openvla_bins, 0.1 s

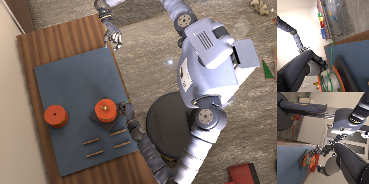R -146 -239 1536, -28 94 20, 93 32 -20, 37, tips 15 21 124, 24 72 126, 6 73 126, -10 40 66, -22 39 60. L -108 84 1546, -80 -19 56, -40 88 -27, 0, tips 17 -47 124, 25 -52 126, 7 -47 125, -10 -43 56, -22 -41 51. Base. Camera 2355, 1 -36 -93

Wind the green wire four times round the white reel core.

128 128 128 128 128 128 96 128 128 128 128 128 128 128 128 128 128 128 128 128 128 128 128 139 125 127 131 135 0 128 128 128 128 128 128 128 128 128 128 128 128 128 128 128 128 128 128
